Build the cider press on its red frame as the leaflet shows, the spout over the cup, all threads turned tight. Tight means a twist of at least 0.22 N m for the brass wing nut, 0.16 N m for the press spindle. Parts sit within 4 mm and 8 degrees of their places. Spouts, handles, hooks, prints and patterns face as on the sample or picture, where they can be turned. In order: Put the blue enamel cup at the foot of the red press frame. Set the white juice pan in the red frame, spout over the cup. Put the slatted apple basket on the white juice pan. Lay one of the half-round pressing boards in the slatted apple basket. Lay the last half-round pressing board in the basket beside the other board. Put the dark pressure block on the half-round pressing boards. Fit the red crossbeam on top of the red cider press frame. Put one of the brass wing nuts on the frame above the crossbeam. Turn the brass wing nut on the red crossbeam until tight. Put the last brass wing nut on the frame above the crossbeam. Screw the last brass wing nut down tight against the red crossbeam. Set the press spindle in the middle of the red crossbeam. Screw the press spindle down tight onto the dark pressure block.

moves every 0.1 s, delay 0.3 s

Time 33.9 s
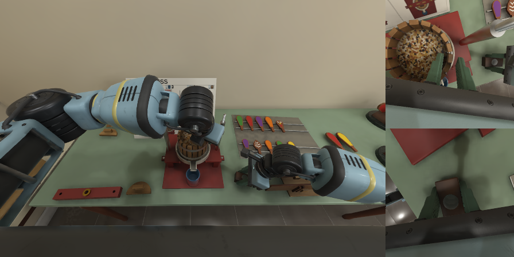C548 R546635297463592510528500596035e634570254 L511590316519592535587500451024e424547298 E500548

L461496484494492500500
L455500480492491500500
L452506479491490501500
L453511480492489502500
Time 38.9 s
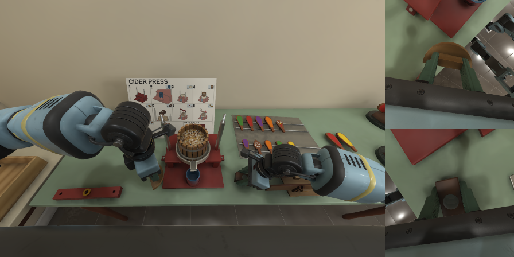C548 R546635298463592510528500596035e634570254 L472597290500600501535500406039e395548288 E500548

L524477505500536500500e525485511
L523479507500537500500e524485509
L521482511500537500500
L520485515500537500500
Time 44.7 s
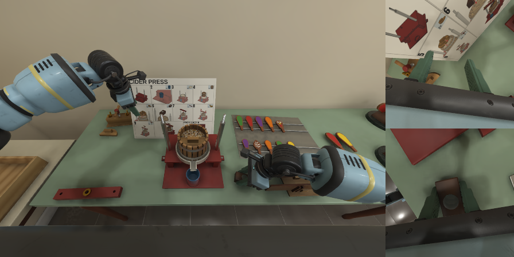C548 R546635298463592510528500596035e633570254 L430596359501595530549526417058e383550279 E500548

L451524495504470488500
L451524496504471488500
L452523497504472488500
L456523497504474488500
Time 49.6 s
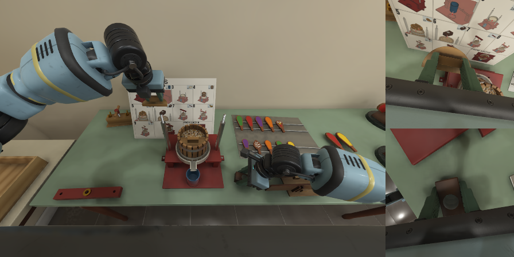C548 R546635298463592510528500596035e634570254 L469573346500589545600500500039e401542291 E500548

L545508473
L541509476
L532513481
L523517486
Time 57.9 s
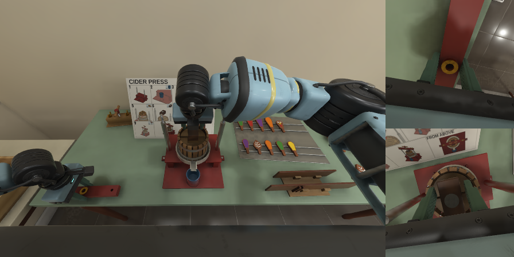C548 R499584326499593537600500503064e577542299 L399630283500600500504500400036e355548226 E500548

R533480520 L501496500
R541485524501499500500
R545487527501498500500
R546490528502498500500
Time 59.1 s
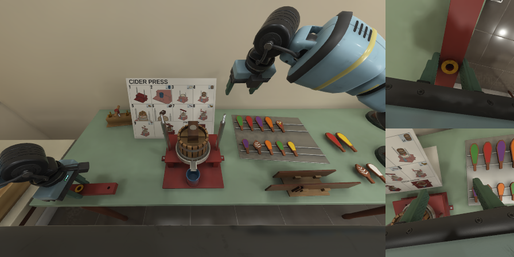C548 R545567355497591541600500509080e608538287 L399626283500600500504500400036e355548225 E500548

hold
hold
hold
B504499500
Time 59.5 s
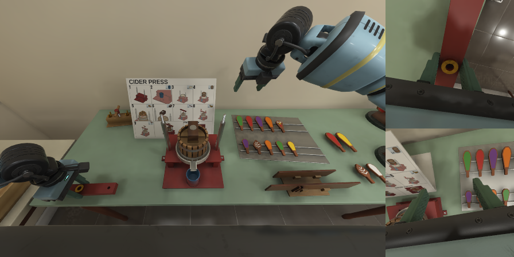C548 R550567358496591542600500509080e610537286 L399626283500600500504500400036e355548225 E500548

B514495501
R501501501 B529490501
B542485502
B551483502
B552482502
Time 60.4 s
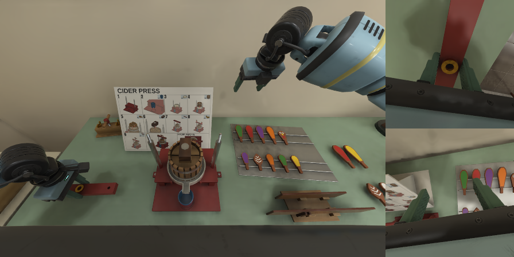C548 R550568358496591542600500509080e610537288 L399626282500600500504500400036e356547226 E500548

hold
hold
hold
hold
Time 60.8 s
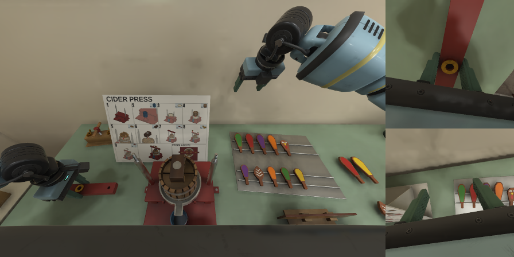C548 R550568358496591541600500509080e609537285 L399626282500600499504499400036e355547224 E500548

hold
hold
hold
hold
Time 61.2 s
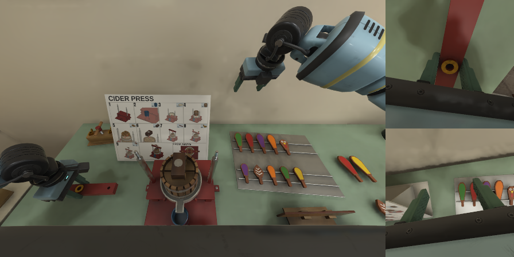C548 R550567358496591542600500509080e610537286 L399626283500600500504500400036e355548225 E500548

hold
L507491504500500499500
L515482508500500498500
L524473514501500497500
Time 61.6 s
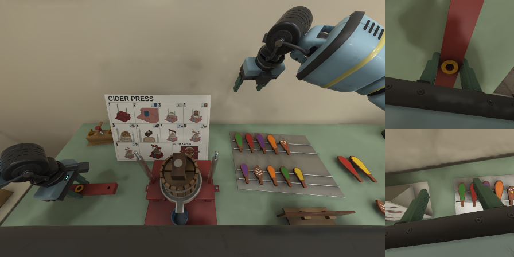C548 R550567358496591542600500509080e610537286 L399626283500600500504500400036e355548225 E500548

L529468518501499497500
L533464519501499496500
L535462520501500495500
L536461521500500495500
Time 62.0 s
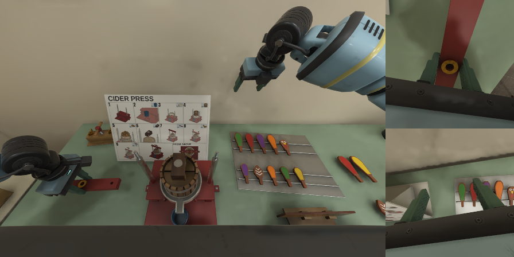C548 R550567358496591542600500509080e610537286 L407619287504600501505500400036e356548232 E500548

L537462520500500496500
L538462518501500496500e515493537
L538461515501500497500e516490536
L538461512500500497500e519489536
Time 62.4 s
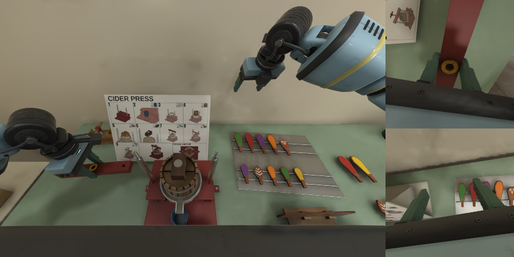C548 R550567358497591542600500509080e610537286 L422603296510599501506500400036e360548246 E500548

L539462509e521488536
L541462507500501498500e526486537
L541463504500502499500e527485535
L542463502e529482533
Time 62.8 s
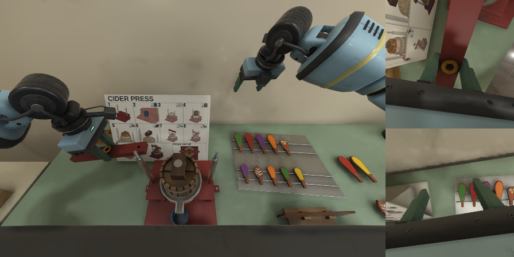C548 R550567358496591542600500509080e610537286 L438588302515599501506500400036e368544262 E500548

L542465499500501500500e532480531
L544468494500502502500e536477530
L544472488500502503500
L544477482500501505500
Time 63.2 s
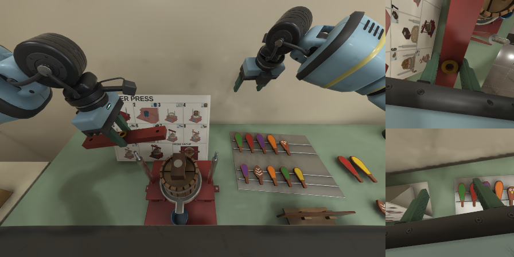C548 R550567358497591542600500509080e610537286 L456572304516599501504500400036e381536277 E500548

L543481477500501506500
L540486475500502506500
L534490476500502506500
L526498481500501505500
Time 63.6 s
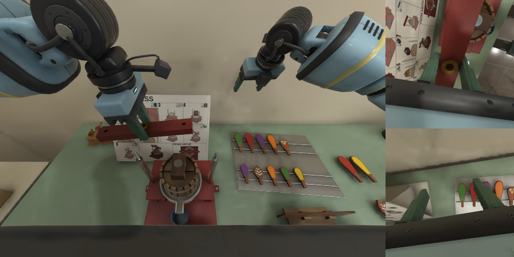C548 R550567358496591542600500509080e610537286 L475562298509600500502500400036e400526288 E500548

L518506487500500503500
L509512493500500502500
L503514497
L501508499
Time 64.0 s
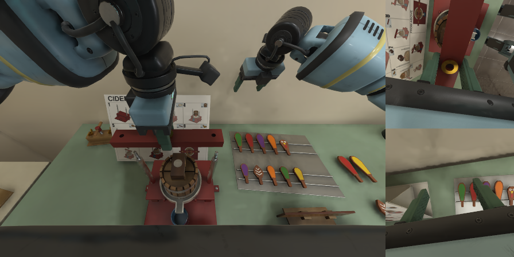C548 R550567358496591542600500509080e609537286 L489560289501600500500500400036e414522293 E500548

hold
L500498500
hold
hold
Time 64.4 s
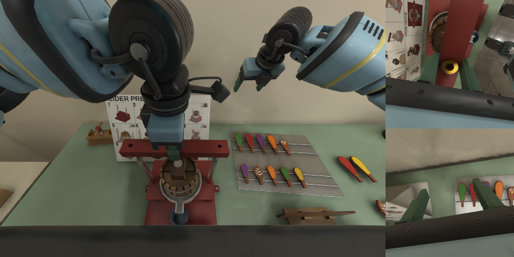C548 R550567358496591542600500509080e610537286 L490565288500600500500500400036e416523294 E500548

hold
L500498500
L499500501
L499502501
L499503501e496499499
L500503500501500499500
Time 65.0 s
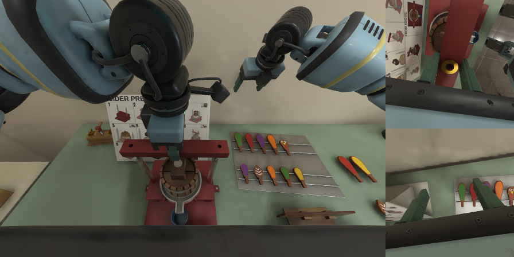C548 R550567358496591542600500509080e610537286 L490565288500600500500500400036e415524294 E500548

L500503500
L500504499500500500500
L500503500
L500503500
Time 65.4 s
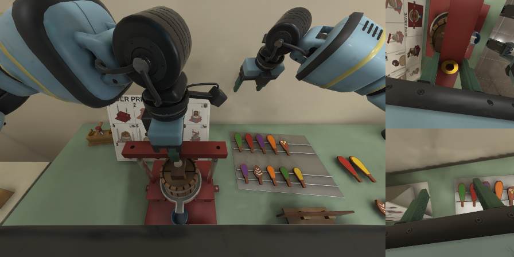C548 R550568359496591542600500509080e610538286 L490568289501600501500501400036e414525294 E500548

L500503500
L500503499
L500503499
L500503500
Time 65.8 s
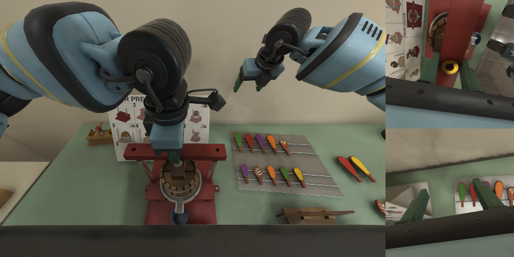C548 R550568359496591542600500509080e610537286 L490571289500600500500500400036e414526294 E500548

L500503500
L500504500
L500504500
L500504500
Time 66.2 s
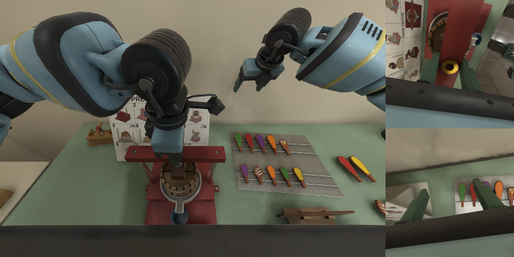C548 R550568359496591542600500509080e610537286 L490573289500600500500500400036e414528295 E500548

L500503500
L500503499
L500503499
L500502500
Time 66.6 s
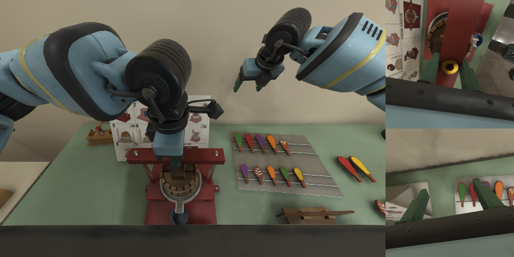C548 R550568359496591542600500509080e610537286 L490576289500600500500500400036e414529295 E500548

L500501500
hold
hold
L500498500
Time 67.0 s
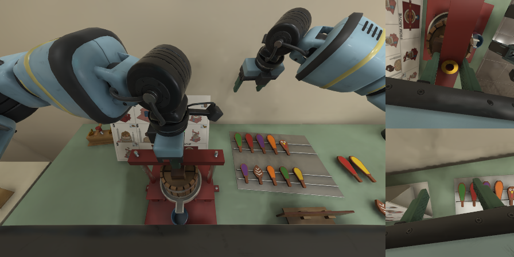C548 R550568359496591542600500509080e610537286 L490577289501600500500500400036e414530295 E500548

hold
hold
hold
L500498500500500500500
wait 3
L500500500500500500514
hold
hold
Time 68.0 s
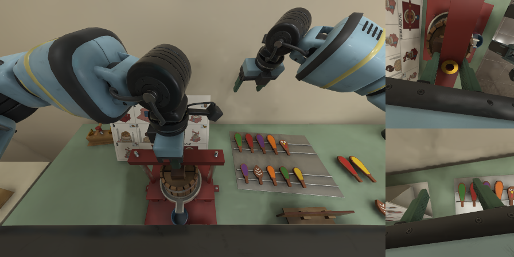C548 R550568359496591542600500509080e610537286 L490577289501600500500500400036e414530295 E500548

hold
L500498500
L500488499
L498478500500499500507
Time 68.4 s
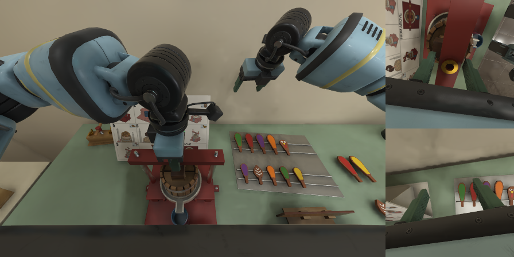C548 R550568359496591542600500509080e610537286 L490577289501600500500500400050e414530295 E500548

L494473503500496500500
L487475507500491500500
L477482512500483500500
L468490517500477500500
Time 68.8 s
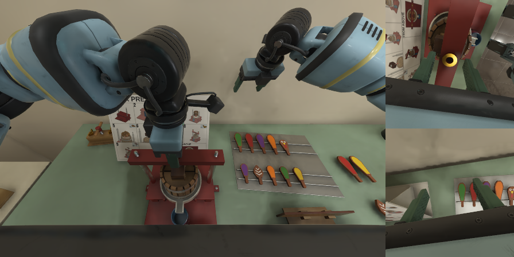C548 R550568359496591542600500509080e610537286 L489569289501600500503500400057e413526294 E500548

L459496522500471500500
L454499524500467500500
L452500525500465500500
L452500525500465500500e466501477
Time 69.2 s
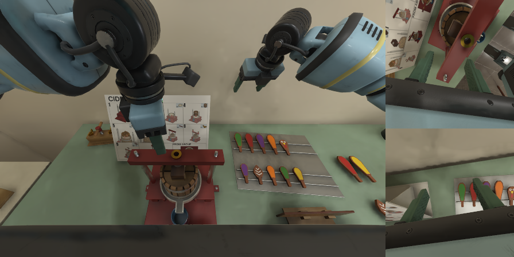C548 R550568359496591542600500509080e610537286 L476563296501600500535500406057e401524289 E500548

L452502525500465500500
L453503526500465500500
L453506526500464501500
L453509525500464501500
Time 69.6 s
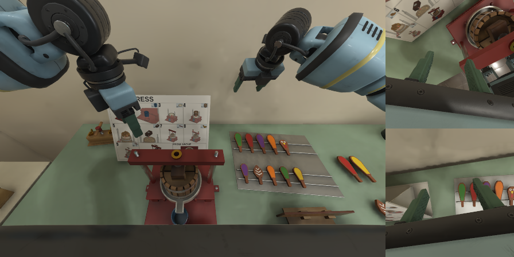C548 R550568359496591542600500509080e610537286 L455564307501600500577499436057e385526279 E500548

L454512524500464500500
L454515524500464500500
L455518524501464500500e487506486
L456520524501464500500
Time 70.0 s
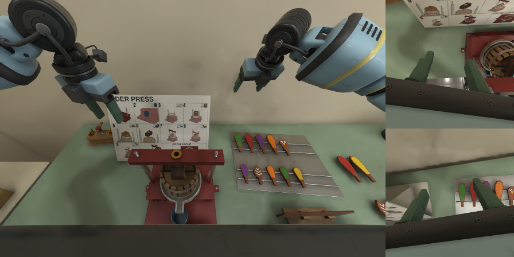C548 R550568359496591542600500509080e610538286 L434568318501600500599499485057e376530271 E500548

L458523523500465500500
L459526523500465501500
L460528522500465501500
L460530522500465500500
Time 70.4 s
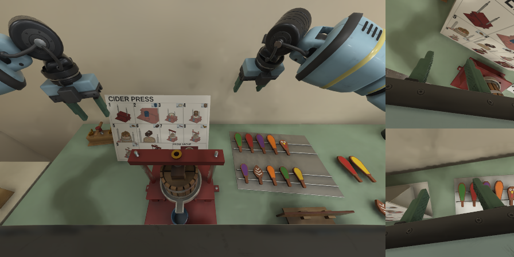C548 R550568359496591542600500509080e610537286 L415576328501600500592499539057e371534266 E500548

L460531521500465500500
L461530521501466500500
L462530521501466500500
L461531522500466501500
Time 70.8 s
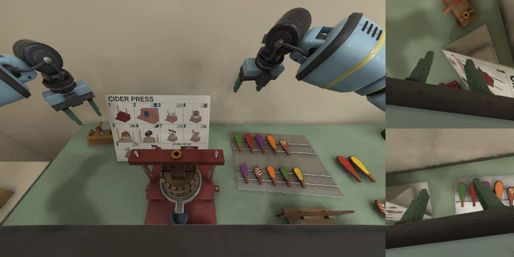C548 R550568359496591542600500509080e610537286 L397589337501600500560500580057e370539265 E500548

L462531522500466501500e511508514
L465531520500468500500
L474531515501476500500
L483532510501484500500
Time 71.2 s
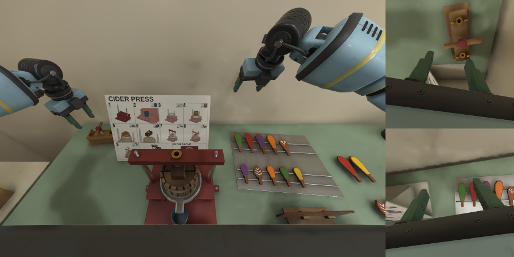C548 R550568359496591542600500509080e610537286 L380603346500600500513500599057e373543269 E500548

L492527506500492500500
L498519503
L500509501
L500502500501500501500
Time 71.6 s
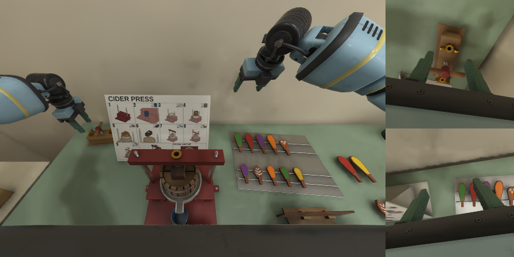C548 R550568359496591542600500509080e610537286 L372616350501600500486500599057e378549274 E500548

hold
L500500500500500500500
hold
hold
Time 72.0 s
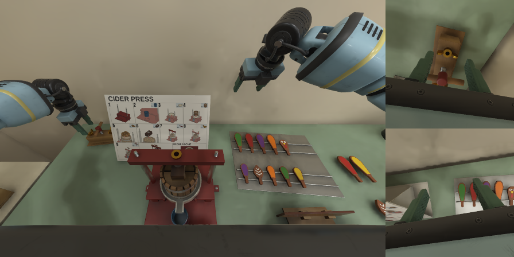C548 R550568359496591542600500509080e610537286 L372618350500600500485500599057e378550275 E500548

L501509499
L501518498
L500520497
L500516498
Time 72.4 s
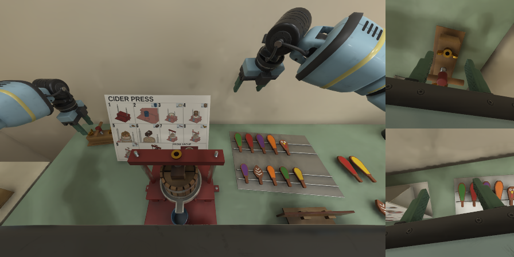C548 R550568359496591542600500509080e610537286 L372619350500600500486500599057e378551275 E500548

L500510499
hold
hold
L500499500500500500460
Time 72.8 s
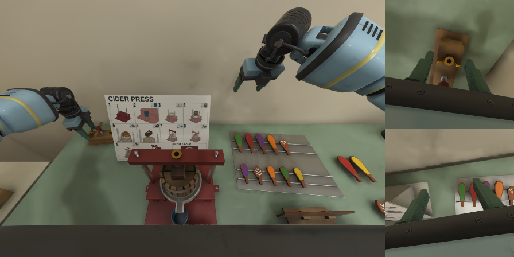C548 R550568359496591542600500509080e610537286 L372626349500600500486500599057e379554275 E500548

L500500500500500500460
L500500500500500500460
L500500500500500500490
L500500500500500500490
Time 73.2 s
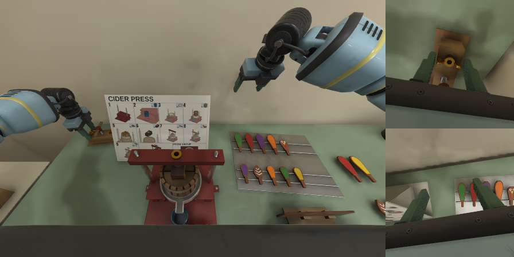C548 R550568359496591542600500509080e610537286 L372626349500600500486500599040e379554275 E500548

L500500500500500500490
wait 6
L501489499
L502478498500501500500
L508469494500504500500
L516467489500508500500
L526468482500512500500
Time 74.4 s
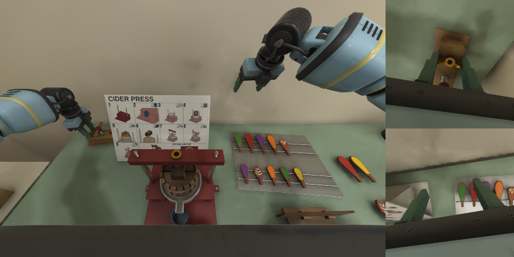C548 R550568359496591542600500509080e610537286 L372623349500600500486500599040e377552273 E500548

L535472476499516500500
L539474473499518500500
L541474472499519500500
L541474471499520499500e492488488
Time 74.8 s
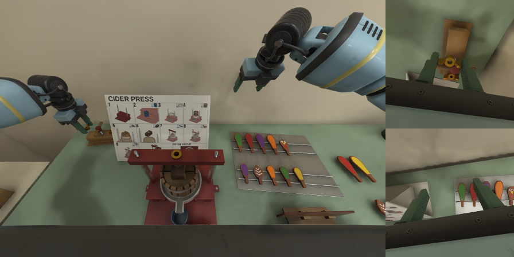C548 R550568359496591542600500509080e610537286 L381610343500600501500499600040e371546266 E500548

L541475472499520499500e495489492
L541475472499519500500e497491495
L541475472500519500500e500491499
L541475472499519499500e501491501
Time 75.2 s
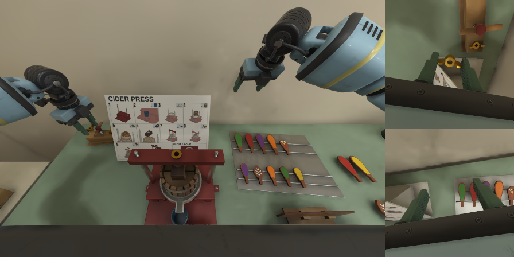C548 R550568359496591542600500509080e610537286 L398598332500600500528500596040e367541261 E500548

L541474472499519499500e504491505
L542475472499520500500e506491508
L542474473500520500500e508488510
L542474472500519500500e510486512
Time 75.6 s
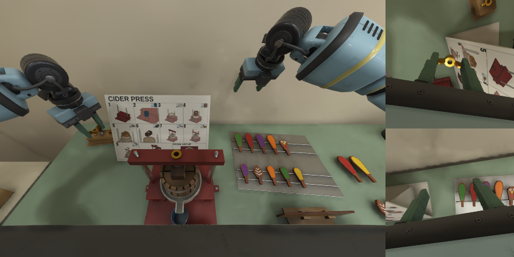C548 R550568358496591542600500509080e610538286 L416587320500600500554500584040e367537261 E500548

L541475472499519500500e513486515
L541474473499519500500e516484517
L541475473499519500500e518482518
L541475472499519499500
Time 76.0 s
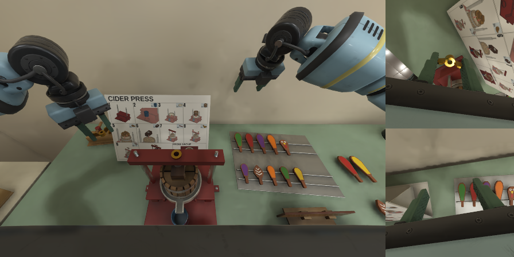C548 R550568358496591542600500509080e610537286 L434576307499600501576500566040e372531266 E500548

L540476472499519500500
L536477476500517500500
L531482479500515500500
L524492484499511499500
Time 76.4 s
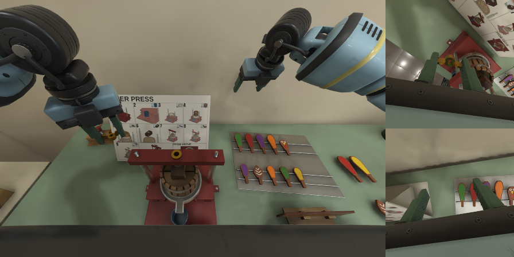C548 R550568358497591542600500509080e610537286 L451565296500600500591500541040e381523274 E500548

L517502489499508499500
L510510494
L504514497500502500500
L501510499
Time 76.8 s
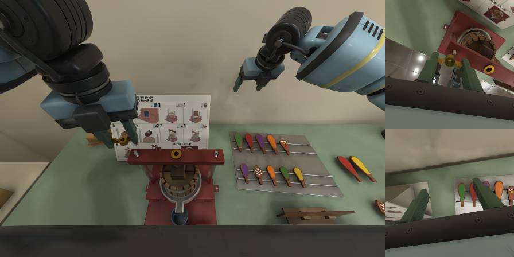C548 R550568358496591542600500509080e609537286 L464559288500600500597500522040e389519280 E500548

L500504500
hold
hold
hold
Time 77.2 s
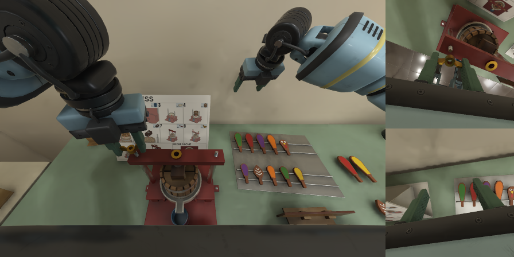C548 R550568358496591542600500509080e610537286 L466564286500600500598500519040e390521281 E500548

L500501501
L499503502
L499504503
L499505503
L499505503
L499505503
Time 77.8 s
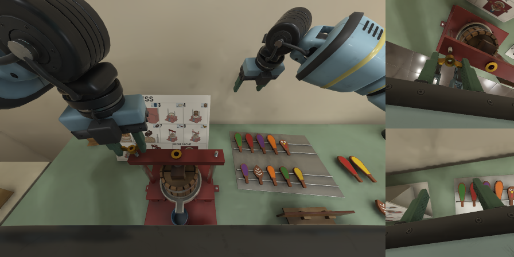C548 R550568358496591542600500509080e610537286 L465565287500600500598500519040e390522281 E500548

L499504502
L500504501
L500505500
L500506500
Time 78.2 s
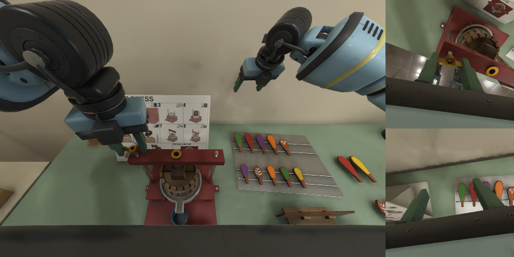C548 R550568358496591542600500509080e610537286 L465567288500600500598500519040e390523281 E500548

L500505500
L500505500
L500506500
L500506500
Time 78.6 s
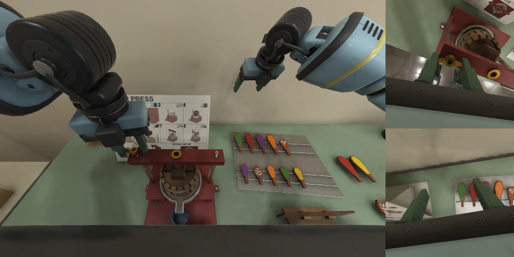C548 R550568358496591542600500509080e610537286 L465569288500600500598500519040e389525281 E500548

L500505500
L500500500
hold
hold
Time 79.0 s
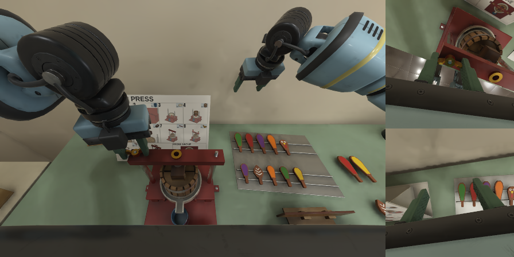C548 R550568358496591542600500509080e610537286 L465571288500600500598500519040e389526282 E500548

hold
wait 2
L500500500500514500500
L500500500500529500500
L500500500500541500500
